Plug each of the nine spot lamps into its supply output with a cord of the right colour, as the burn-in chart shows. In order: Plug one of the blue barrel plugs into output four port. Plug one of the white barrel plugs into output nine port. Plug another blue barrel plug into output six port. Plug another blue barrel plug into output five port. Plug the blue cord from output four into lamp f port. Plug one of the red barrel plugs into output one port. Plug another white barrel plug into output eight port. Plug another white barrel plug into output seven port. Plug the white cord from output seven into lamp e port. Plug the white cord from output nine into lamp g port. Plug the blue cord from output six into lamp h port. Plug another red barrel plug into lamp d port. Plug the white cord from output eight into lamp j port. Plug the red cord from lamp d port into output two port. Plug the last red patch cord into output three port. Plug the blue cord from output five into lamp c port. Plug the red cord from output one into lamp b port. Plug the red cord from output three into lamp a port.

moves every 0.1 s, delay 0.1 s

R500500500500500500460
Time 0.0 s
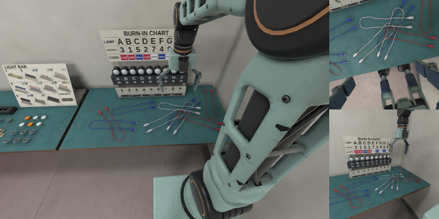C550 R518596359499600501600501506138e530501275

R497504504500503499460
R492509510501507498460
R486516517501512497460
R481522523501516496460
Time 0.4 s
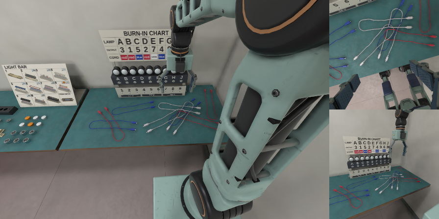C550 R515599363502600501600498495106e528503280

R476528529503520495460
R472533534504524494460
R470536537505526493460
R469537539506527493467
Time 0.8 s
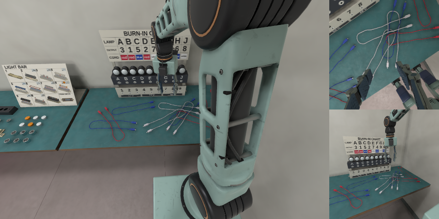C550 R503613377512599502592490462048e518510298

R469537539507527494500
R469537539508527494500
R469537539509527494500
R469537539510526494500
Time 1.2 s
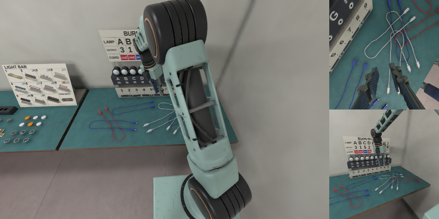C550 R490629394523597504567487427030e501527315

R470536538510525495500
R471535537511524495500
R474535533510522496500
R479534527509518497500
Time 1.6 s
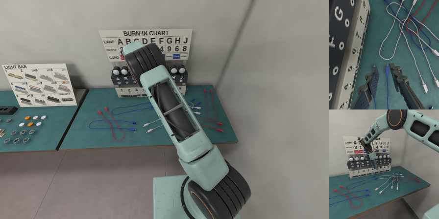C550 R478644409533594507536494407030e487553327

R486532520507512498500
R491530512505507499500
R496526506503503499500
R499519503502501500500
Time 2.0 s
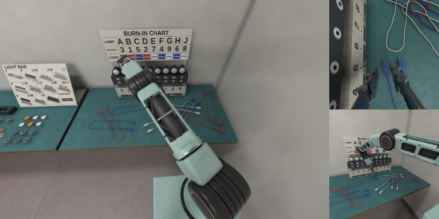C550 R473657415537593508523499403030e484571332

R500511501
R500505501
hold
R500500500
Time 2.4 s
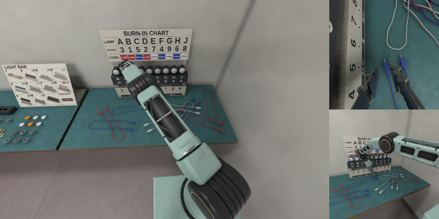C550 R473660415536593509523500403030e484573333

hold
hold
R500501500
R500503500
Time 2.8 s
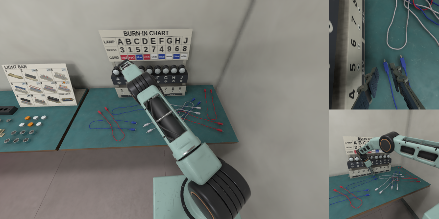C550 R473660415536593509523500403030e484572332

R499505499
R499505499
R498505499
R498505499
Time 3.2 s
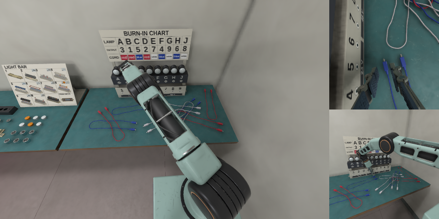C550 R472662415536593509523500403029e483574333

R498505499
R498505499
R499505499
R499505499
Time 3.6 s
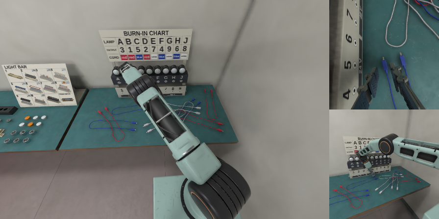C550 R472664415536593509523500403030e483575332

R499505499
R499505500
R500505500
R501505501
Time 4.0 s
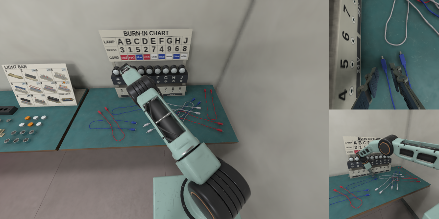C550 R471667414536593509523500403030e483576333

R501504501
R502504500
R503503500
R503503500
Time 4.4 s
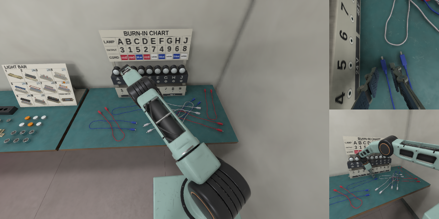C550 R472669415536593509523500403030e483577333

R503503500
R503503500
R503503501
R503503501
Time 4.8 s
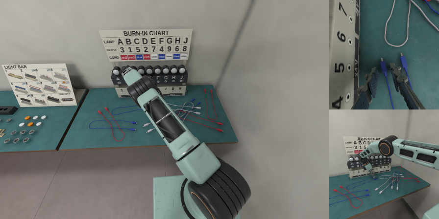C550 R473670415536593509523500403030e483577333

R503503500
R503503500
R503503500
R504503500
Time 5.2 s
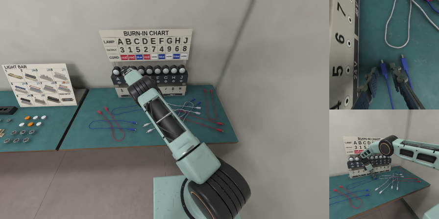C550 R475671415536593509523501403030e483577333

R500500500
hold
hold
hold
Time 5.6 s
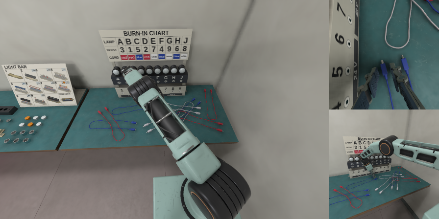C550 R475671415536593509523500403030e483577333

hold
hold
hold
R500499500500500500480
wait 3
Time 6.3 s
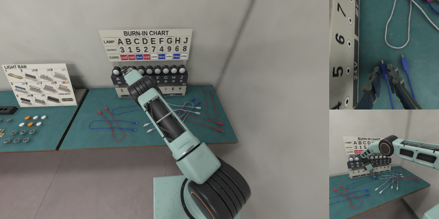C550 R475671415536593509523500403011e483577333

hold
hold
R500490500500500500497
R500480500499499500490
R498472499499494501500
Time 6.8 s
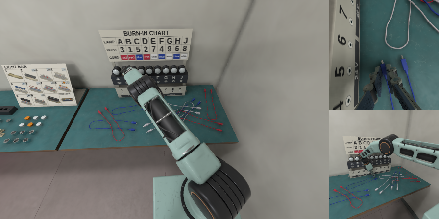C550 R475666415536593509524500403011e484574333

R497472498498487502500
R494478496497480503500
R493489495497475504500
R492496494497473503500
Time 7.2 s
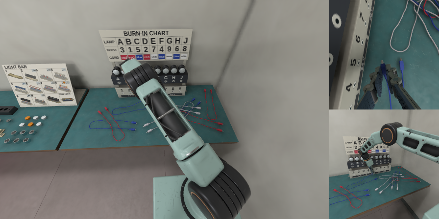C550 R472658413529595515550499413010e485559329

R492497494498472503500
R492497495499471503500
R493497495500471502500
R492498495501471501500
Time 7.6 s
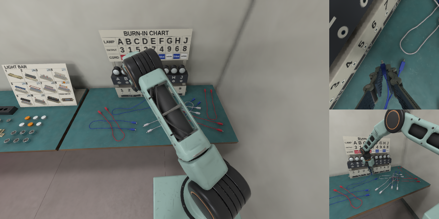C550 R469657411517596524581500442010e489547325

R491498495502472500500
R492498495502473500500
R493498495503474500500
R493500500503476499500
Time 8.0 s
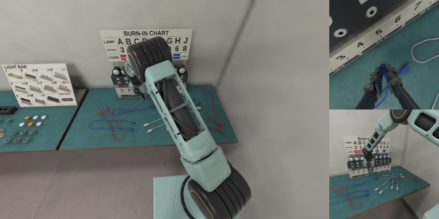C550 R466656409506594533598501480010e494539322

R494502506503479499500
R495506514502485499500
R497509521502492500500
R498509521501496500500
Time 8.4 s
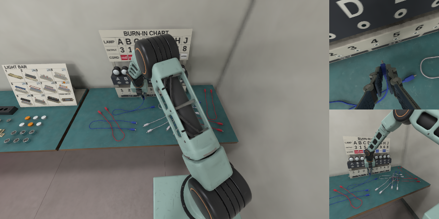C550 R464658415499593537600500503011e497542326

R499507516
R500503508
hold
hold
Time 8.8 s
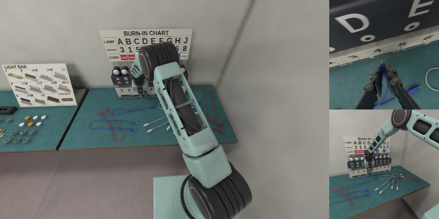C550 R464660419499593537600500504010e498545329

hold
hold
R499499502
R499499504
R499500505
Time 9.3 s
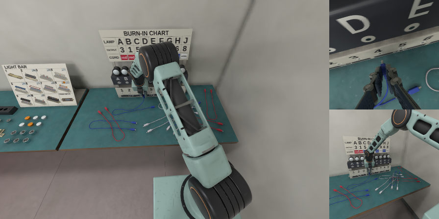C550 R463659420499593537600500504010e498546329

R499500506
R499500505
R499500505
R499499505
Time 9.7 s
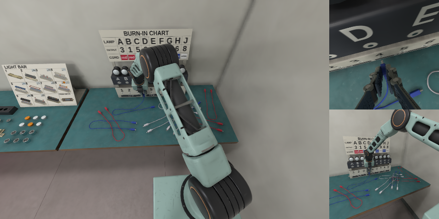C550 R463660422499593537600500504010e498548331

R500500505
R500500505
R500500505
R500500505
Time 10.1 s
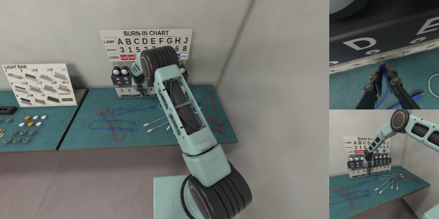C550 R463659424499593537600499504010e498549332

R499500506501500501500
R499500507
R499500508
R499500509
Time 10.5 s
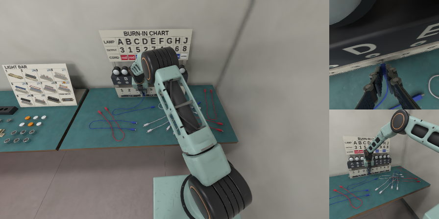C550 R463659425499593537600500504010e498551333

R499500509
R499500510
R499500511
R499500509
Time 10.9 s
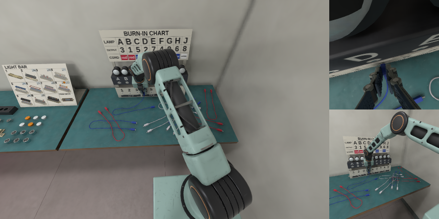C550 R463659427499593536600500504010e498552333

R499500511
R499500512
R500501501501500500500
hold
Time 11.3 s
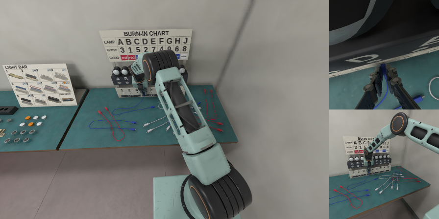C550 R463659426499593536600500504010e498552333

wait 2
R500501502
hold
R500500501501500501500
R500500500
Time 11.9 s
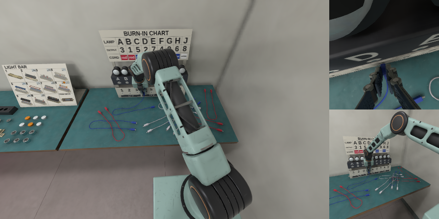C550 R463659426499593537600500504010e498551333

R500500499501500500500
hold
hold
hold
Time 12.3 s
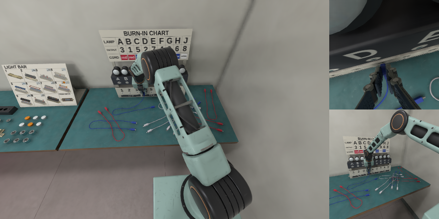C550 R463659426499593538600500504010e498550332

hold
R500500499500500500519
hold
hold
R500500500
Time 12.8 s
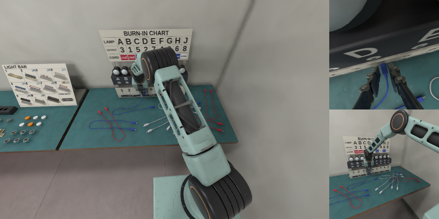C550 R463659426499593538600500504029e498550332

R500499499
R500493495
R502485491500501500500
R510478486499505500500
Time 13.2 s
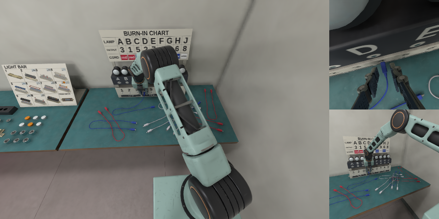C550 R463656424499592538600500503030e498547330

R520477483497510501500
R534482484495517501500
R547490487494523500500
R554496488494527500500
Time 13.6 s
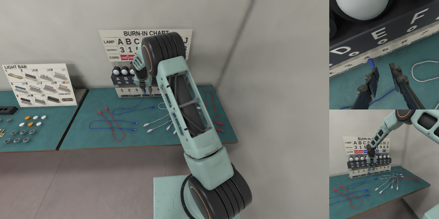C550 R477649417506594532598501480030e502538326

R556498489495529499500
R557498490496529498500
R556499490497528498500
R556500490498528497500
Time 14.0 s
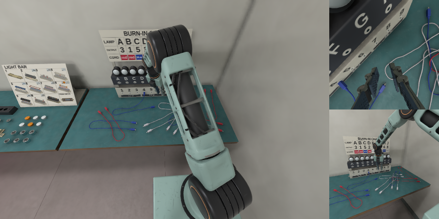C550 R498648413517596523584498445030e504535325

R555500490499528496500
R555502490500529495500
R555503490501528494500
R555503489502528493500
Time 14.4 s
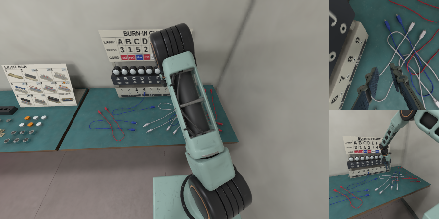C550 R525649408531595511549494413030e506536326

R555503489503527493500
R554504490504526492500
R551505491504525492500
R545507492504522492500e503514511
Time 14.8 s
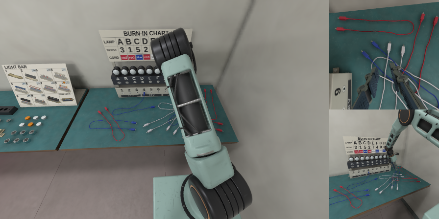C550 R545650404541591502515495401030e506539329

R539512493504518493500
R527518495503513495500
R516522497502507496500
R507521499501503498500
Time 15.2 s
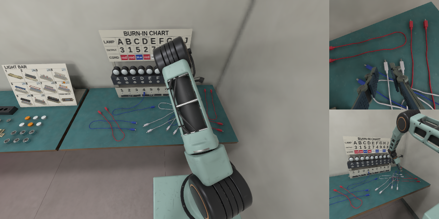C550 R560658401549587495489500401030e507548335

R502517499
R500509500
hold
hold
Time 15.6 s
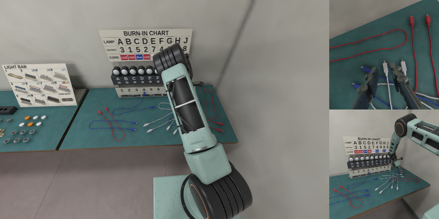C550 R561663401549587494488500401030e507551336

R500500500
hold
R500502500
R501504500
R502505500500501500500
R502505499500502500500
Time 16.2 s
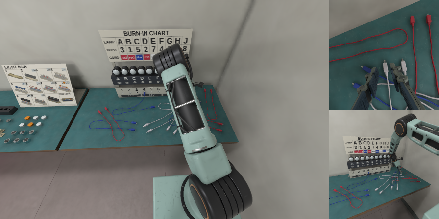C550 R561664401549587495488500401030e507552337

R503505499
R503505499500501500500
R503505499500502500500
R502505500
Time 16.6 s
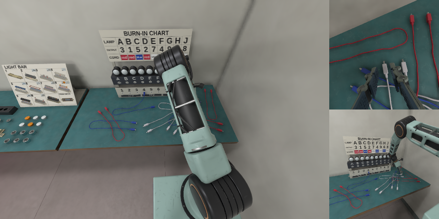C550 R562666400549587493486500401030e508553337

R502504500500501500500
R501504500500501500500
R501505499
R501506499
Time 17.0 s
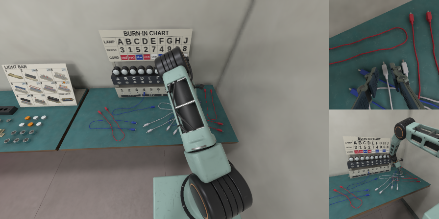C550 R563668400549587492484500401030e508555339

R500505500
R500504500
R500504500
R501504499
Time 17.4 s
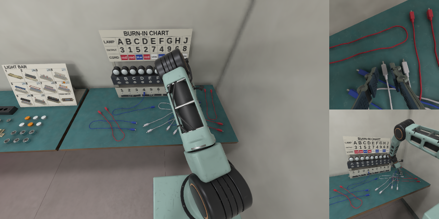C550 R563670400549587492484500401030e508556339

R501503500
R502503500
R501503500
R501503499
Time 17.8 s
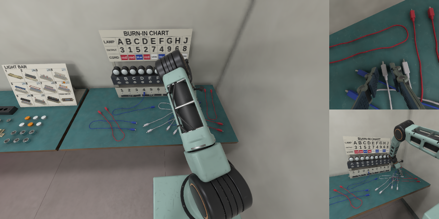C550 R564671400549587492484500401030e508557340

R500500500
hold
hold
hold
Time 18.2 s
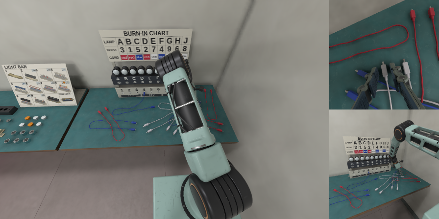C550 R564671400549587492484500401030e508557339

hold
hold
R500500499
R500500499500500500480
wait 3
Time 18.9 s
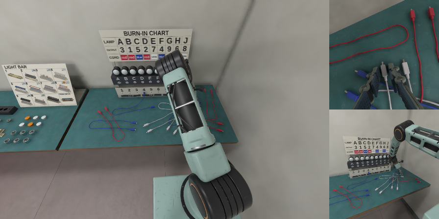C550 R564671400549587492484500401012e508557339

R500499500500500500497
hold
hold
hold
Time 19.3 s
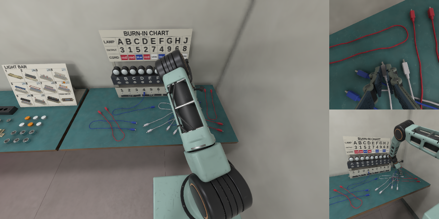C550 R564671400549587492484500401011e508557339

R500491500
R499480501500499501494
R496471502499494502494
R493470503498488504494
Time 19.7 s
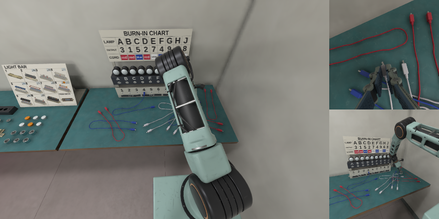C550 R563664400548587494488500401011e509551337

R488476504497482507500
R485485505497477508500
R484491506497473508500
R482493506498472507500
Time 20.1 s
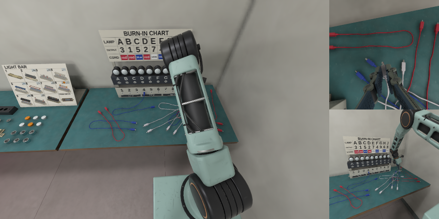C550 R558656402541591503516496401010e512542332

R483494506499472507500
R483494506500472506500
R483495506501471505500
R482497505502471503500
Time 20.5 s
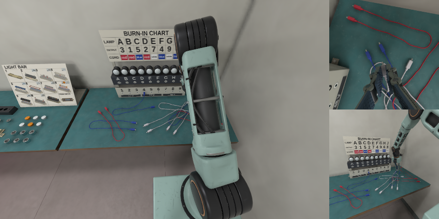C550 R550653405527594519560499420010e522530326

R482499506503471502500
R483501506504471502500
R483502506505472501500
R483503505505472500500
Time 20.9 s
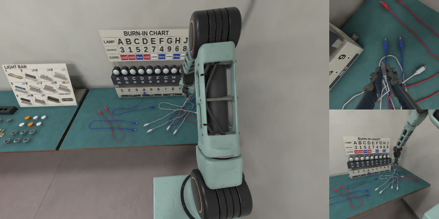C550 R543654408514593534588504453010e529526323

R483503505506473498500
R484503506507475498500
R485505509507477498500
R487507514506480497500
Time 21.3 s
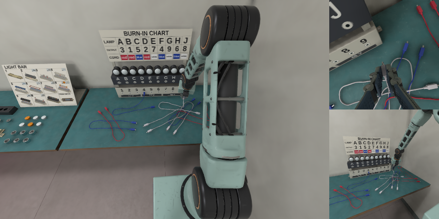C550 R537655410504589544599503486010e534525322

R491509520504487498500
R494509524503493499500
R498509522
R499507516501499500500
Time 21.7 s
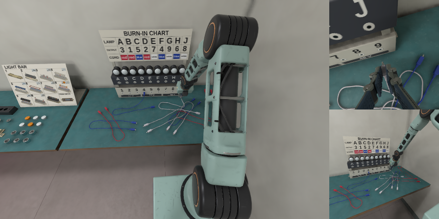C550 R533658419498587549600500503010e538530327

R500503508
R500500503
R500500500
hold
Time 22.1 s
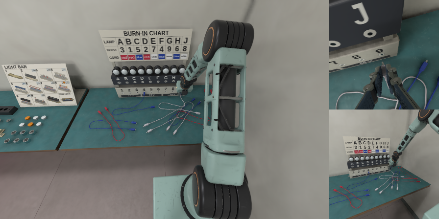C550 R533660422498587550600500504010e539534329

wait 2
R500500501
R500500503
R501499505
R501499506
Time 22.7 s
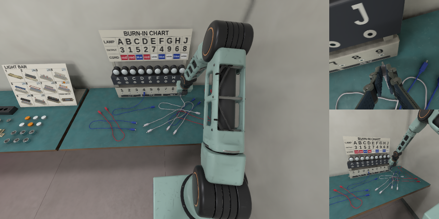C550 R533660423498587550600500504010e540534330

R501499506
R500500506
R499500505
R500500505
